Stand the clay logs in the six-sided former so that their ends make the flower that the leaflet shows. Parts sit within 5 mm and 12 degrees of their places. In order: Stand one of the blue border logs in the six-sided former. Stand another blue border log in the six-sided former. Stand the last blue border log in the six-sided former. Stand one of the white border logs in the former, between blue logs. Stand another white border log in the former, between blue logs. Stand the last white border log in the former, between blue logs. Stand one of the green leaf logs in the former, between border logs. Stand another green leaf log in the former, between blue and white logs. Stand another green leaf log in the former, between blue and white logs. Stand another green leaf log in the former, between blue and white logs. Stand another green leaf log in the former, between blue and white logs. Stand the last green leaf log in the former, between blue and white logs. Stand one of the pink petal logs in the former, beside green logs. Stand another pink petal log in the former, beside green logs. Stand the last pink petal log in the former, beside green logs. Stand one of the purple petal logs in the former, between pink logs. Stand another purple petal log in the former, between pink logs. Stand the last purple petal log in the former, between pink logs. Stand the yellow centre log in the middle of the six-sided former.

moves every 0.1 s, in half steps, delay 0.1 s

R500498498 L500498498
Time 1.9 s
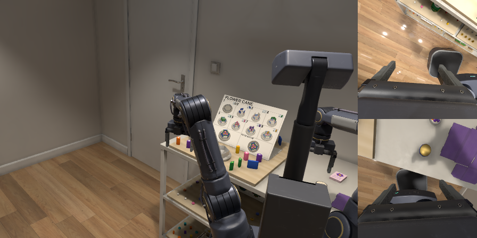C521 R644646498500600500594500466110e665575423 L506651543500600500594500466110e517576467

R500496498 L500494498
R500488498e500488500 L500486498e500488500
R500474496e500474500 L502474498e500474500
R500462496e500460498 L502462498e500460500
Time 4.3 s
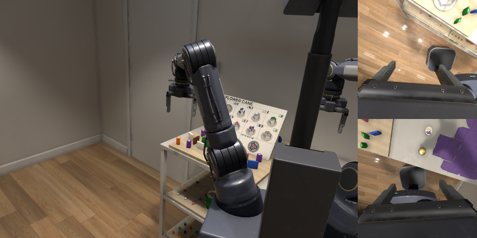C521 R644602498500600500594500466110e665531424 L507607543500600500594500466110e517532467

hold
hold
R503500494 L503496494
R526508479498500500500 L524490477
R554518460496498498500 L549484456
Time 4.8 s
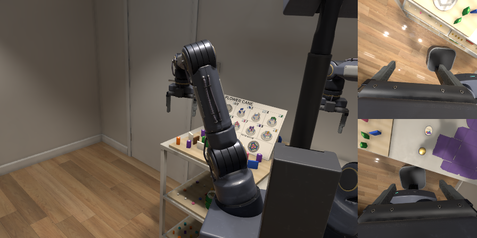C521 R644602497500600500594500466110e665531422 L507607542500600500594500466110e517532465

R582528443494498499500 L575478435
R595532435492498499500 L586476426
R601534432490498497500 L592476421
R597534435490498497500 L590478424
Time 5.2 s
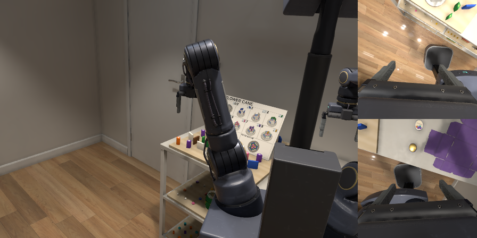C521 R661608486501600495595498467110e666531412 L523603529500600500594500466110e518531450

R595534433492498497500 L588478424
R597534431492498497500 L588476426e502506443
R597534433490498497500 L573480435
R595534435490498497500 L557484451
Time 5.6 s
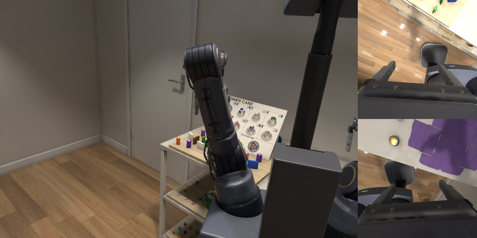C521 R679615474502599489595495469110e666532407 L539599515500600501594501466110e518532440

R582528445492498497500 L533492472
R564520457
R534510476496500498500
R511502493498500498500
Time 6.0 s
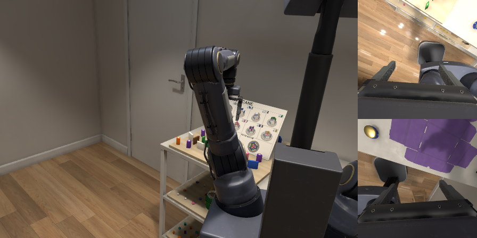C521 R697621461503599483595492470110e665532406 L547597509500600500594500466110e518533436

hold
R498498500
hold
hold
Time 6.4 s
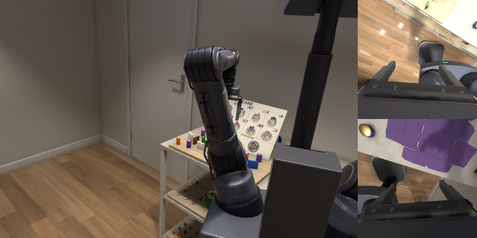C521 R698621461504598483595491471110e665532407 L547597509500600500594500466110e518533436

L498498498
R498498500
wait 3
B500502499
B501510498
R498498498 B502521496
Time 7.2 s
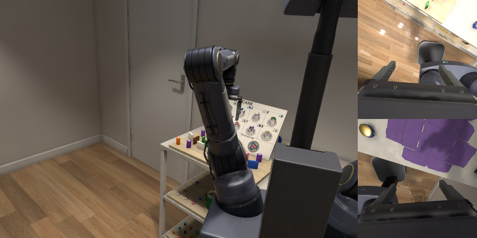C521 R697621461504598483595491471110e664532407 L546597509500600500594500466110e516533437

B504532493
B505542491
B506552488
B507559487
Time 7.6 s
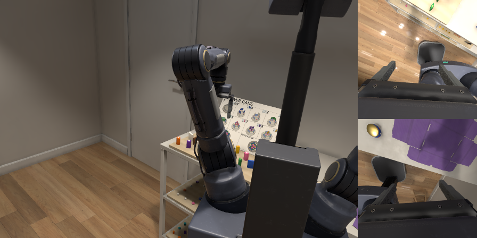C521 R687621464503598483595491469110e654532410 L537597515500600500593500464110e507533443

B507563486
B508567485
B508568485
B508567485
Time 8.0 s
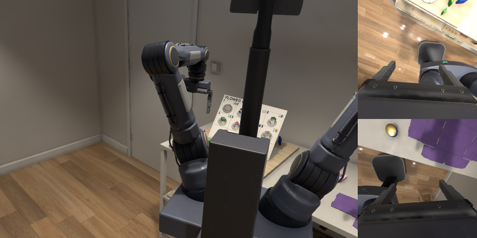C521 R662621473503598482593491464110e623532422 L515597531500600500592500460110e478533463

B507565486
B507562486
B506557487
B505548489
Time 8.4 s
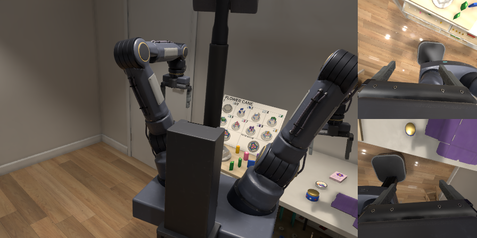C521 R643621481502598482592491461110e605532430 L497597544500600500590500457110e461533475

B504538492
B503529494
B502517496
hold
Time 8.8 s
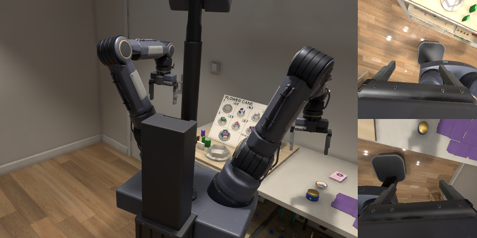C521 R628621488502598482591491459110e588532438 L484597555500600500589500454110e446533487

B502504501
B504507504
B507514506
B510520508
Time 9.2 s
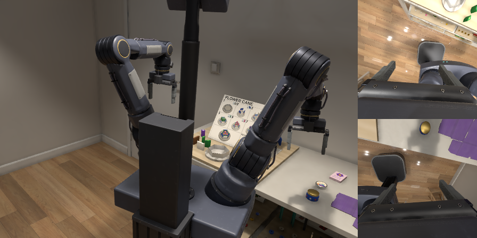C521 R627621489501598482591491459110e587532440 L483597556500600500589500454110e445533488

B513525510
B516530512
B518534514
B520539516
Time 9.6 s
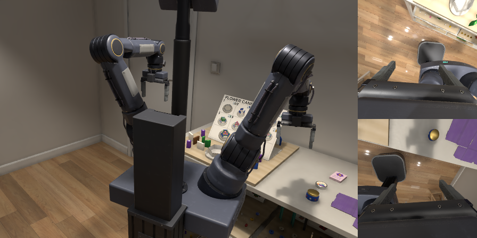C521 R618621504502598482592491462110e579532455 L472597566500600500591500457110e435533498

B522544518
B524549519
B526553521
B527556522
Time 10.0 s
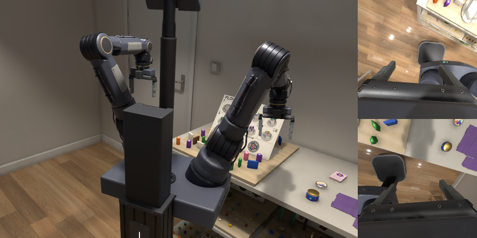C521 R605621523503598483594491466110e570532471 L457597578500600500592500462110e424533508

B529558523
B530561525
B532565526
B532567526
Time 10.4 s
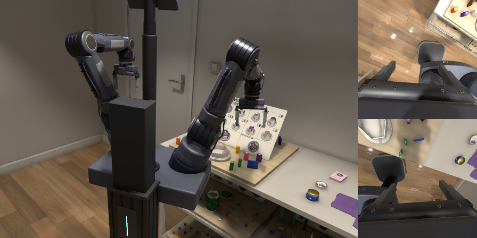C521 R585621551504598483596491473110e553532496 L433597596500600500595500468110e405533523

B533568527
B533567527
B534568527
B533568527
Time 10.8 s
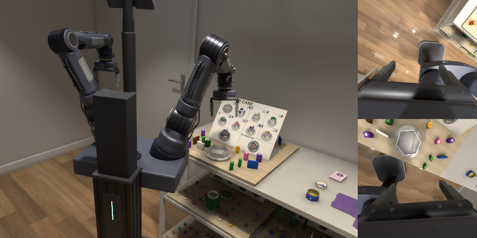C521 R555621585506598483598491481110e526532531 L400597617500600500597500476110e376533543

B533568528
B534569528
B533566526
B533566526
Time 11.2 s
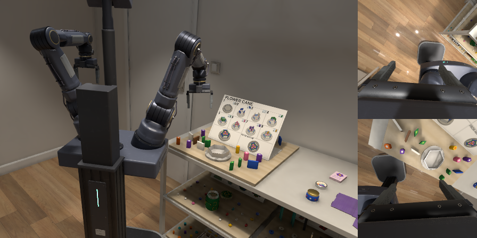C521 R530621610507598483599491488110e508532551 L373597631500600500599500483110e357533554

B531562525
B529560524
B528558523
B527555522
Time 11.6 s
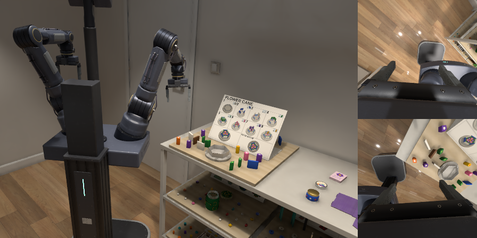C521 R501621635508598484599491495110e483532574 L343597643500600500600500491110e333533566

B525549520
B523546518
B521542517
B518537515
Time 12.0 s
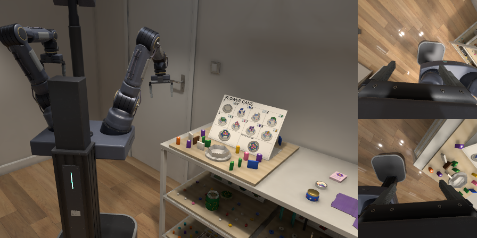C521 R474621655509598484600491502110e458532594 L315597653500600500600500497110e309533576

B516533513
L502498498 B514527510
B512522509
B509517507
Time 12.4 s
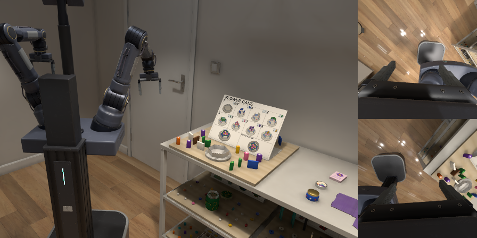C521 R460621664510598485599491505110e448532601 L301597657500600500600500500110e299533579

B506512505
hold
B503501499
B507498494
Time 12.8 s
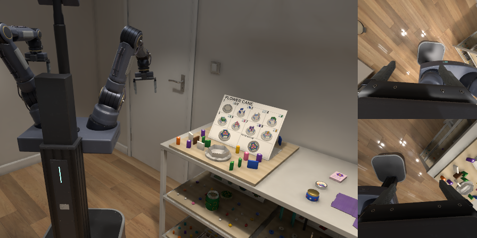C521 R453621668510598485599491507110e443532605 L295597659500600500600500502110e294533581

B515496488
B523494482
B530493477
B537491471
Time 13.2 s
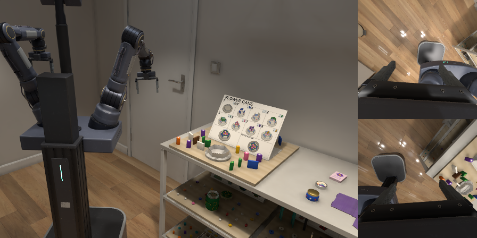C521 R458621671509598485600491503110e445532610 L300597668500600500600500498110e296533593

B544489466
B550487461
B556485456
B561483452
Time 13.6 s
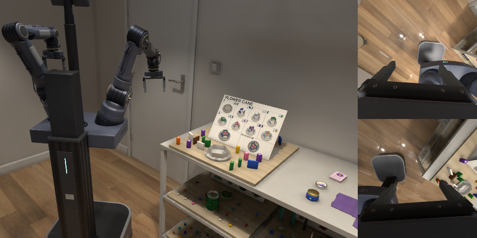C521 R470621680508598484599491492110e452532621 L313597693500600500599500488110e302533621

B564483451
B567482448
B569481446
B571480444
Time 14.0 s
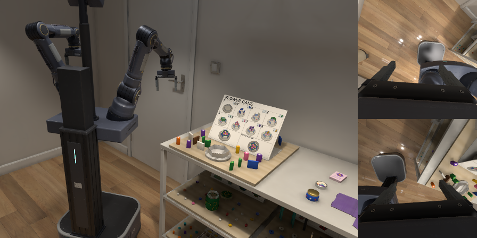C521 R487621689505598483598491480110e460532632 L333597723500600500597500475110e310533648

B573480443
B571481444
B572480444
B567481447
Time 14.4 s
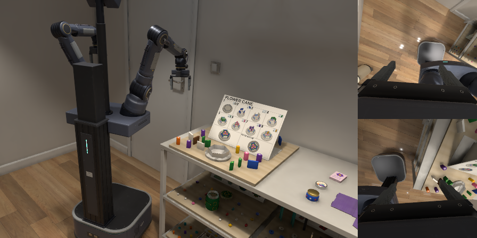C521 R513621699502598482592491462110e478532648 L367597760500600500591500458110e334533694

L497498494502500500500 B567481447
B562483451
B558485455
B553486459
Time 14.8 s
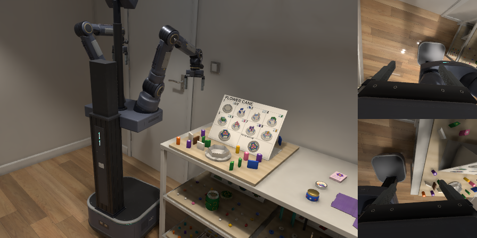C521 R535621703499598482586491449110e492532658 L400597785500600500583500445110e357533724

B548488463
B540490469
B535491473
B527493479
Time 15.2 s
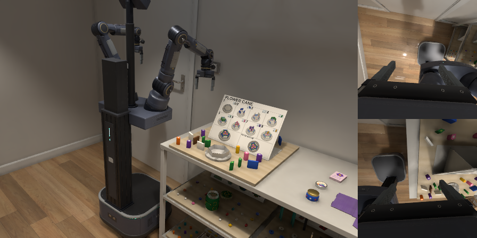C521 R549621703498598482580491441110e500532662 L422597798500600500578500437110e370533738

B519495484
B511498491
hold
hold
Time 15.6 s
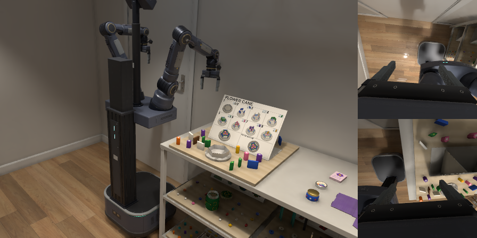C521 R556621703497598482577491437110e505532664 L434597803500600500575500434110e379533746

hold
hold
hold
hold
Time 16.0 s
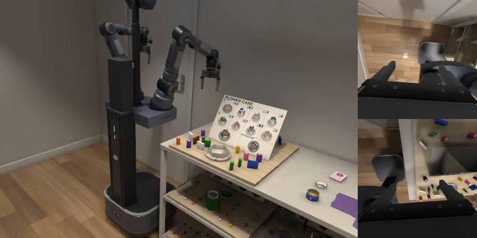C521 R556621703497598482577491437110e505532664 L433597803500600500575500434110e379533747

hold
R527488493502502500500
R559478489
R587470484504504502500
